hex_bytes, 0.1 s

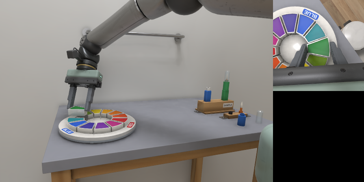R -183 168 586, -10 89 -44, -98 0 21, 50. Camera 1009, 0 19 98, 100 -2 0

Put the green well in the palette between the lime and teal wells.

7DA805837800800800A35
